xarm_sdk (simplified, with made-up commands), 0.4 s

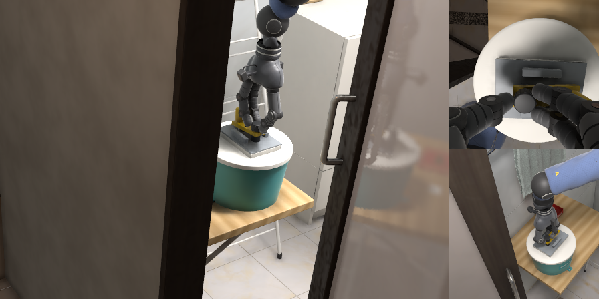R 775 -269 221, 1 -1 -100, 16 -99 1, 21, tips 0 -24 177, 15 19 178, -15 20 178. Base. Camera 1647 1128 1083, -42 -75 -50, -89 44 10
arm.set_servo_cartesian([775.3, -269.5, 220.5, 179.6, -0.4, 9.5])
arm.set_gripper_position(116)
arm.move_thumb(0.0, -23.9, 176.9)
arm.move_index(15.2, 19.2, 178.3)
arm.move_middle(-15.2, 19.8, 178.0)
base.move(0.0, 0.0, 0.0)

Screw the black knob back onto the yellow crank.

arm.set_servo_cartesian([776.1, -270.5, 219.3, 179.8, -0.3, -27.0])
arm.set_gripper_position(13)
arm.move_thumb(0.0, -12.6, 172.6)
arm.move_index(15.2, 12.6, 175.2)
arm.move_middle(-15.2, 12.2, 174.8)
base.move(-0.1, 0.0, 0.0)
